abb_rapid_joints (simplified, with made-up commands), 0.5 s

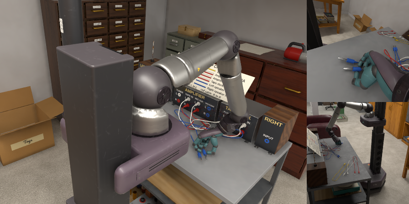R joints -1 79 -8 73 -143 -66 38, 456 32 -5, -23 -12 -97, -46 89 0, 10, tips 18 28 106, 18 64 108, 7 43 75, -10 41 66, -21 39 59. Torso joints 819. Base. Camera -344 -416 697, 63 62 -46, 72 -69 6
MoveAbsJ [-1.2,79.4,-8.4,73.0,-143.3,-65.9,38.1], v10, fine, tool0;
g_MoveTo 10.2;
Set_thumb [18.1,28.4,106.1];
Set_index [17.6,64.0,107.7];
Set_middle [6.5,43.2,74.6];
Set_ring [-10.2,40.6,65.8];
Set_little [-21.5,39.1,59.2];
Set_torso [819.4];
Set_base [0.0,0.0,0.0];

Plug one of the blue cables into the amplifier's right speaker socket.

MoveAbsJ [-1.1,80.2,-8.4,72.5,-143.3,-65.8,38.0], v10, fine, tool0;
g_MoveTo 8.6;
Set_thumb [17.2,27.2,105.9];
Set_index [18.3,57.8,108.3];
Set_middle [6.5,43.2,74.7];
Set_ring [-10.3,40.6,65.5];
Set_little [-20.6,39.3,58.8];
Set_base [0.0,-0.1,0.0];
